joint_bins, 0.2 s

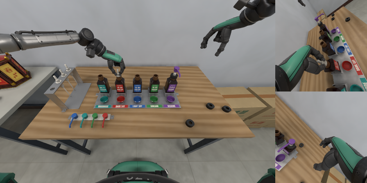R joints 121 66 -100 86 94 -68 10, 580 -353 330, 0 1 -100, 98 20 0, 72, tips 15 3 124, 24 90 126, 6 90 126, -10 40 66, -21 39 59. L joints 112 39 -114 78 135 -52 -52, 574 114 194, 1 -2 -100, -27 96 -2, 9, tips 15 -33 124, 23 -56 126, 7 -58 125, -10 -42 58, -22 -41 53. Torso joints 264. Base. Head 0 41. Camera 129 0 517, 68 0 -74, 0 -100 0

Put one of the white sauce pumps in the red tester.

128 128 128 128 128 128 128 192 128 128 128 128 128 128 128 128 128 128 128 128 128 128 128 127 128 128 127 128 128 128 0 128 128 128 128 128 128 128 128 128 128 128 128 128 128 128 128 128 128 128 128 128
